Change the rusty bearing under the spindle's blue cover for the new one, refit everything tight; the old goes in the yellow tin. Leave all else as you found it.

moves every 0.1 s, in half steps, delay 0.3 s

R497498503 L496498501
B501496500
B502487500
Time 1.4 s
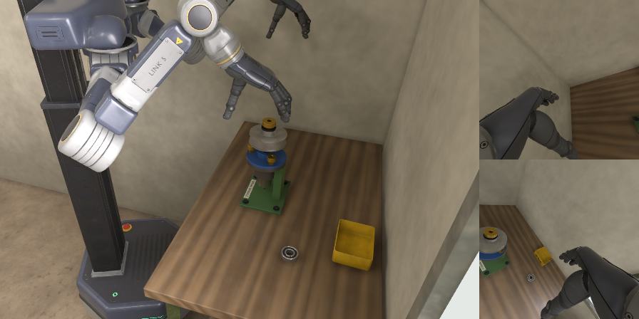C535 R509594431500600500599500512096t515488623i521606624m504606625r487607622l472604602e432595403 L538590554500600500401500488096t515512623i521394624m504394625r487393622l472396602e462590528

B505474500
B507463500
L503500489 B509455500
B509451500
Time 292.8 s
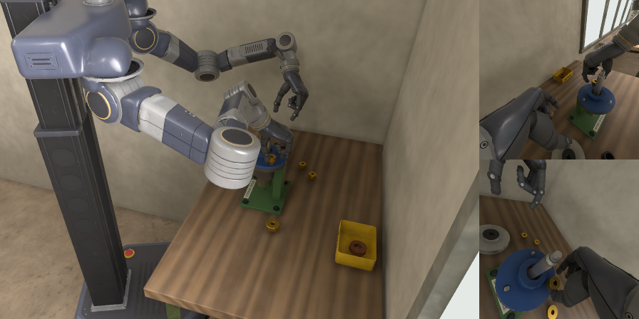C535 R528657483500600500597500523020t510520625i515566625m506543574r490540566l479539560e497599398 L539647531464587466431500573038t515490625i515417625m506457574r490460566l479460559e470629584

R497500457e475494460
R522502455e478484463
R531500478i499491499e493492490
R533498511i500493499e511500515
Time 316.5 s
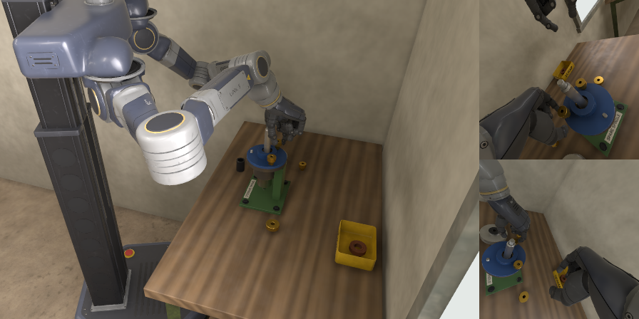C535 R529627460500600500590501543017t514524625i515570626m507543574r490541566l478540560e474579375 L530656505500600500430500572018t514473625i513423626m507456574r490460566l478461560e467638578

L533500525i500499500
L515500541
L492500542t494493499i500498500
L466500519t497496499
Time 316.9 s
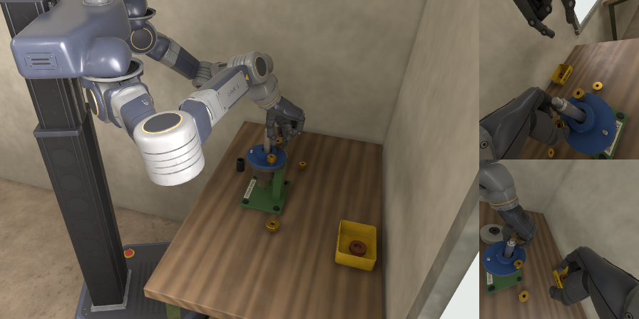C535 R528627459500600500590500543017t514524625i515570626m507543574r490541566l478540560e474579375 L532656499499600500431499572016t519477625i516435625m507456574r490460566l478461560e471636574

L456498495t499499500e483510507
L467498468e503500495
L481500454t501501500i502510499
L511500467i502512499
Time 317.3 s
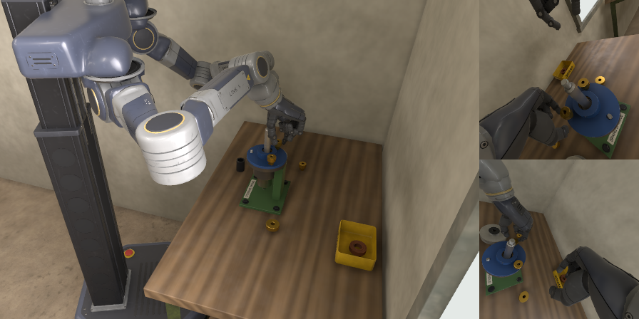C535 R529627459499600500590501543017t514524625i515570626m507543574r490541566l478540560e474579375 L532656506500600500430500572015t515473624i515430626m507456574r490460566l478461560e467637577

L534500489i500504500
L536500516i499500500
L528500535t498498500
L518500530t494494499
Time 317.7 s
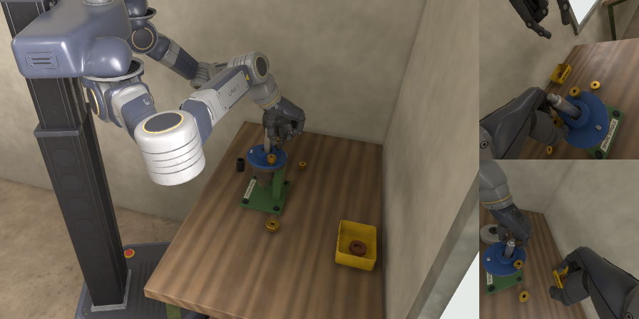C535 R528627459500600500590500543017t514524625i515570626m507543574r490541566l478540560e474579375 L529656499500600500431500572014t515474624i515433625m507456574r490460566l478461560e469637575

Lt495493499i500499500
Lt499498500
hold
Lt501501500
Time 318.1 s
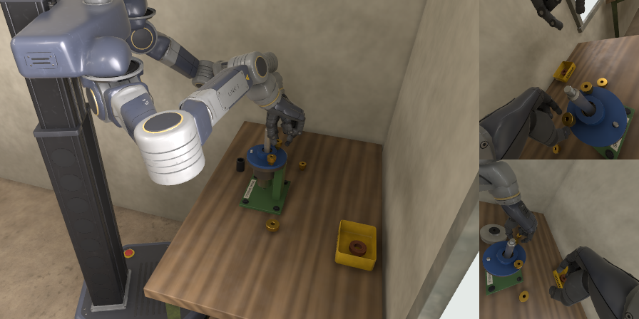C535 R529627459500600500590500543017t514524625i515570626m507543574r490541566l478540560e474579375 L535656504499600500431500572015t515475625i515434625m507456574r490460566l478461560e470635576

hold
L488498510
L476498522
L462500514
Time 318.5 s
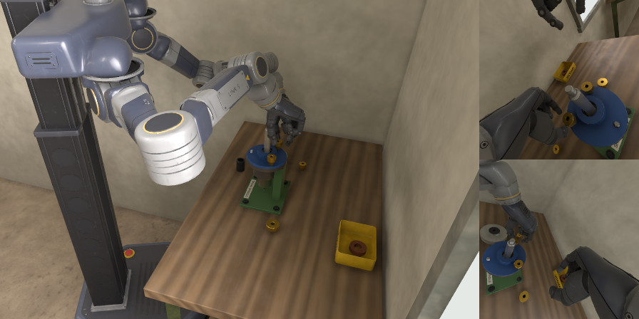C535 R529627459500600500590500543017t514524625i515570626m507543574r490541566l478540560e474579375 L535656503500600500431500572013t514473624i515433625m507456574r490460566l478461560e470635576

L457500489
L469500468
L486502454i502510499e522492485
L513500467i502512498
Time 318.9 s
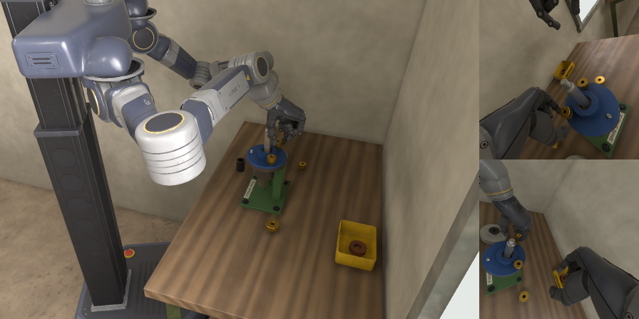C535 R529627459500600500590500543017t514524625i515570626m507543574r490541566l478540560e474579375 L531656506500600500430500572016t515474624i514430626m507456574r490460566l478461560e467637578

L537498492i501504499
L536498520i499500500
L521500541i499498501
L501500542t494494499
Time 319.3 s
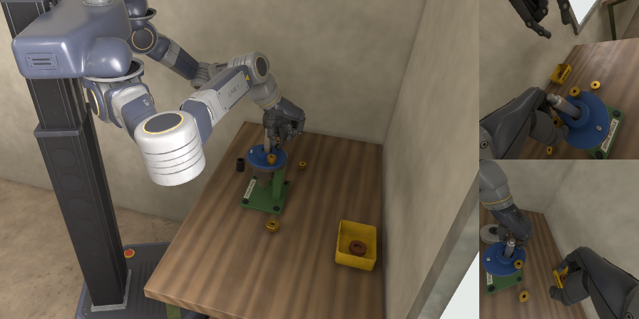C535 R528627459500600500590500543017t514524625i515570626m507543574r490541566l478540560e474579375 L529656499500600500431500572014t515474624i515433625m507456574r490460566l478461560e470637575

L470500526
L458498501
L462498474t501500500
L478500457i502508498
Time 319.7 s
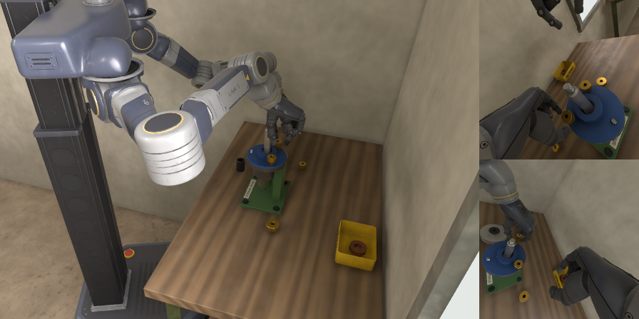C535 R529627459500600500590500543017t514524625i515570626m507543574r490541566l478540560e474579375 L534656505499600500431500572015t515475624i515433626m507456574r490460566l478461560e469636577

L504500459i502512498
L528498483
L539500511i500501500e517480501
L527500533i500499500
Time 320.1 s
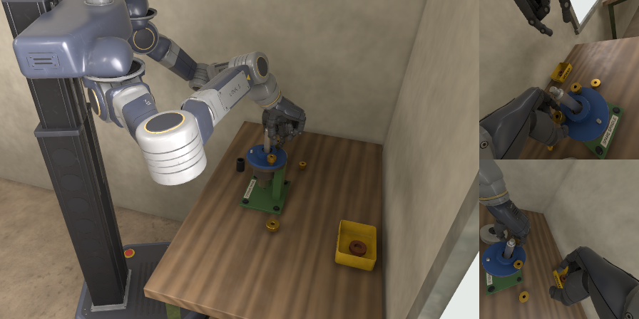C535 R529627459500600500590500543017t514524625i515570626m507543574r490541566l478540560e474579375 L528656501500600500431500572016t515473624i514429626m507456574r490460566l478461560e467638576

L509500548t494496500i500498501
L484500535t493493499
L459498511t498498500
L460498485
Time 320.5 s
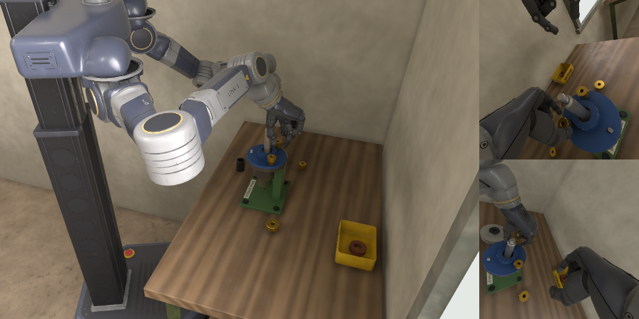C535 R528627459500600500590500543017t514524625i515570626m507543574r490541566l478540560e474579375 L534656502499600500431499572019t520479625i515434625m507456574r490460566l478461560e471635575

L469500462t501501500
L491500457i502511498
L523500472i502511498
L537500499i500502499
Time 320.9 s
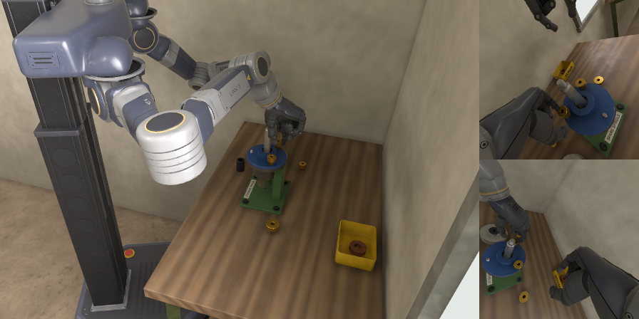C535 R529627460499600500590501543017t514524625i515570626m507543574r490541566l478540560e474579375 L530656505500600500430501572018t514473624i513423627m507456574r490460566l478461560e466638577

L534500527
L517500541i499498501e491496519
L490500543t494493499e479504526
L467498521
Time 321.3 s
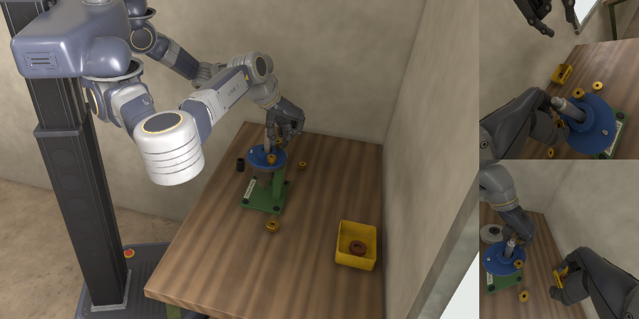C535 R528627459500600500590500543017t514524625i515570626m507543574r490541566l478540560e474579375 L532656499499600500431499572016t518477625i516435625m507456574r490460566l478461560e471636574

L456498493t500499500
L465500469
L481502452i502509498
L510500465i502512498
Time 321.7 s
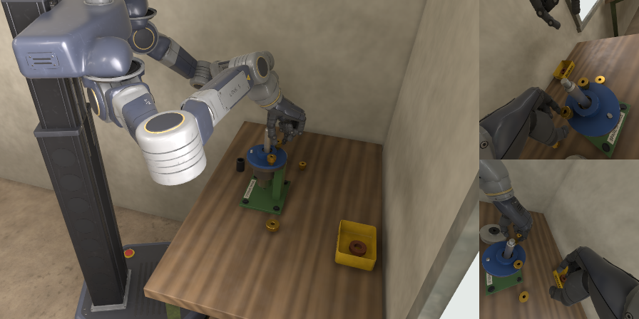C535 R529627459500600500590500543017t514524625i515570626m507543574r490541566l478540560e474579375 L532656506500600500431500572015t514473624i514431626m507456574r490460566l478461560e467637578

L537498490i501504499
L537498518i499500500
L523500539i500498500
L503500543t494494499
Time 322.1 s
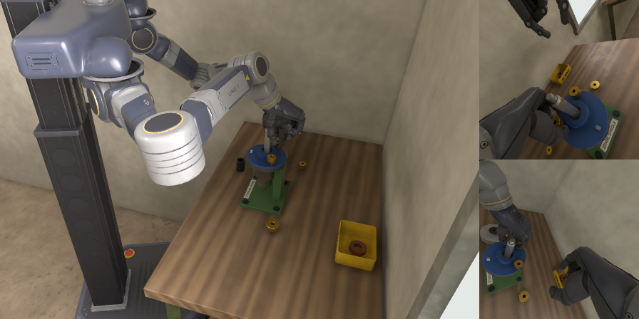C535 R528627459500600500590500543017t514524625i515570626m507543574r490541566l478540560e474579375 L529656499500600500431500572014t515473624i515433625m507456574r490460566l478461560e469637575

L474500529t496495499
L459500504t499499500e479510513
L459498477i500501500
L475500460i501507500
